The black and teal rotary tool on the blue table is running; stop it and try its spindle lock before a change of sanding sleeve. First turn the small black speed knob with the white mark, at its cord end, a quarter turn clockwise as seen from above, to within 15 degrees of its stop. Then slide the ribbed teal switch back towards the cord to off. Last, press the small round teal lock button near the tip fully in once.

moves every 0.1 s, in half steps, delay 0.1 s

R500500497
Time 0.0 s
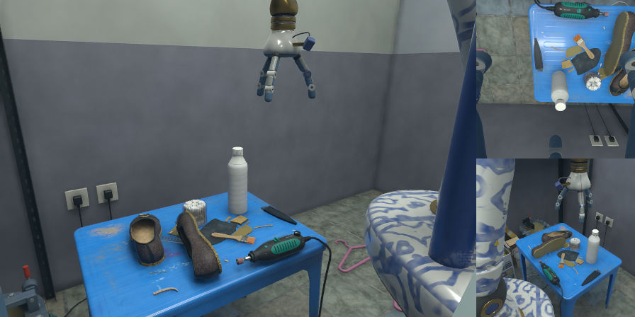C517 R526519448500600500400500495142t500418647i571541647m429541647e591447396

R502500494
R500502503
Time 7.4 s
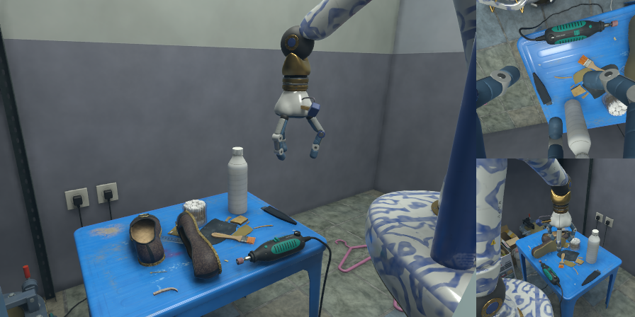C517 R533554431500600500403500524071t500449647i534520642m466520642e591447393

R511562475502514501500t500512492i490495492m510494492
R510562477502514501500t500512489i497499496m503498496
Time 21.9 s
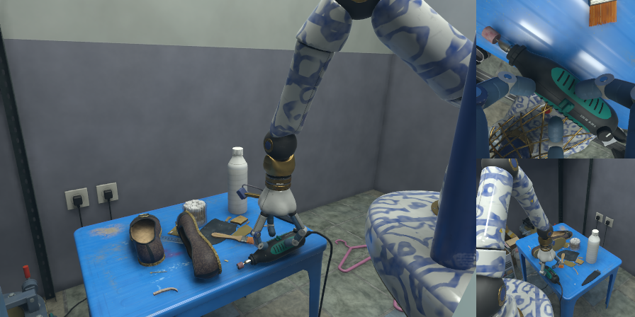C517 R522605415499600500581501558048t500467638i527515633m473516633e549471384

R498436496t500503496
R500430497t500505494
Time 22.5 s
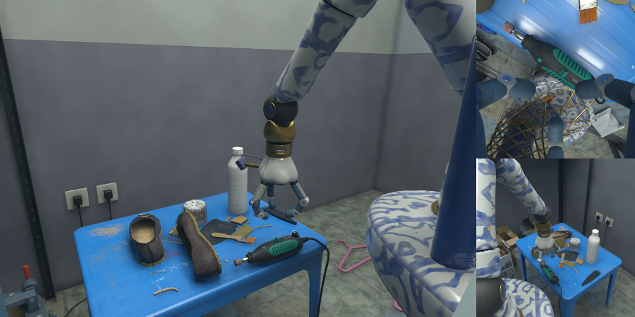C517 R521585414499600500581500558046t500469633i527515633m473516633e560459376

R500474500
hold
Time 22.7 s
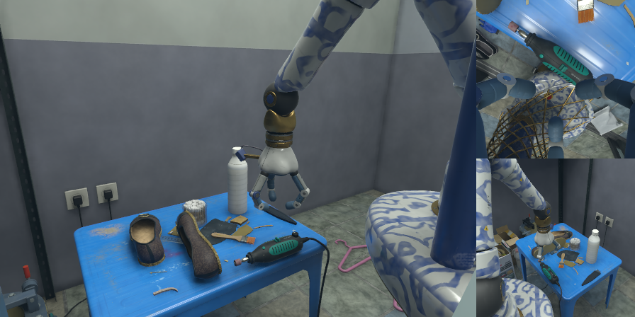C517 R521580414499600500581500558046t500469633i527515633m473516633e563457374

R500498497
hold
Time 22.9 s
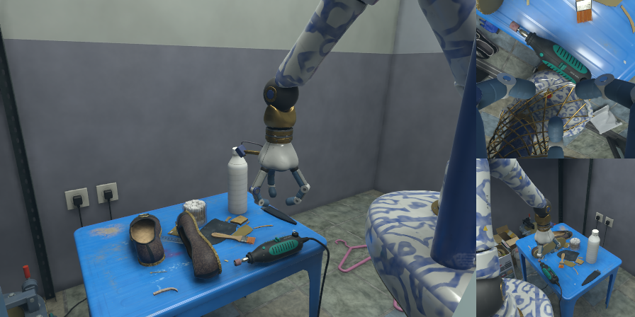C517 R521578414500600500581500558046t500469633i527515633m473516633e564457374

hold
hold
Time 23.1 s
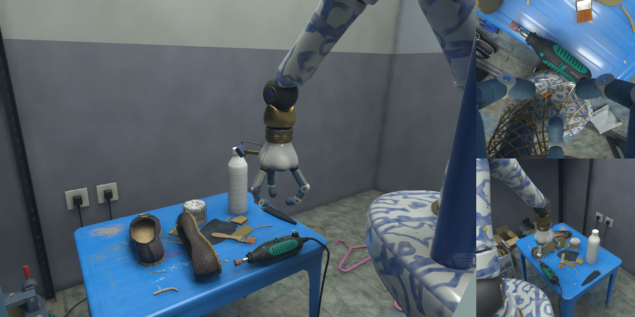C517 R521578414500600500581500558046t500469633i527515633m473516633e564457374

hold
hold
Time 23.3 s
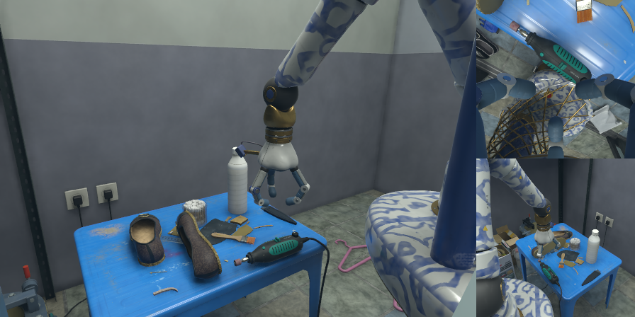C517 R521578414500600500581500558046t500469633i527515633m473516633e564457374

hold
hold
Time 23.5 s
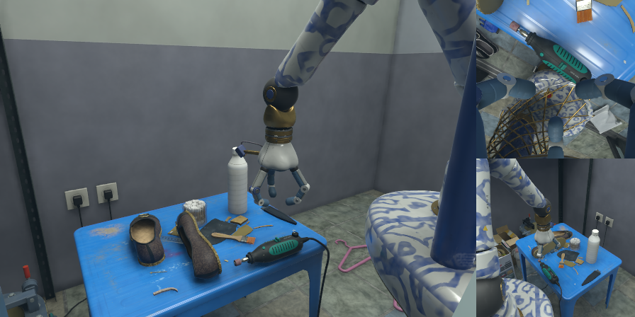C517 R521578414500600500581500558046t500469633i527515633m473516633e564457374

hold
hold
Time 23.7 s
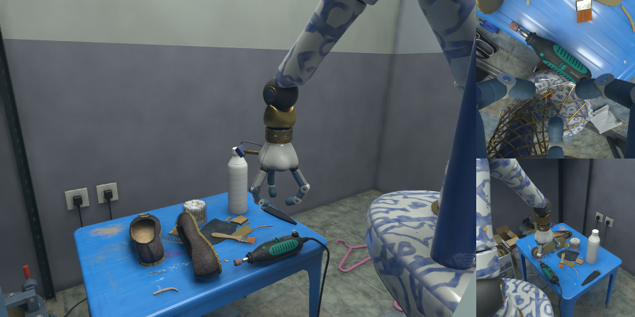C517 R521578414500600500581500558046t500469633i527515633m473516633e564457374

done
